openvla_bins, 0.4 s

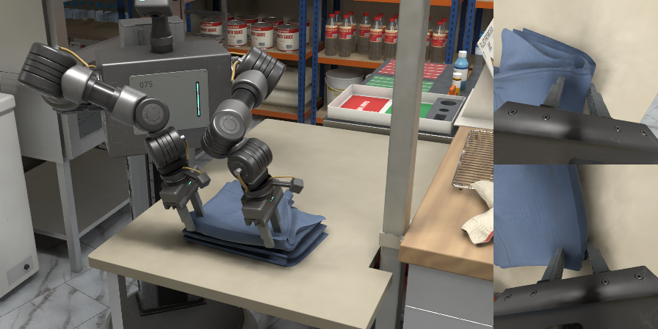R -123 129 1575, 27 81 52, -40 59 -70, 40. L 60 159 1498, 25 81 54, -40 59 -70, 40. Base. Camera 1628, -1 -92 -40

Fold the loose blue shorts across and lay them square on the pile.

125 109 112 122 127 130 94 124 109 112 123 127 130 93 128 128 128
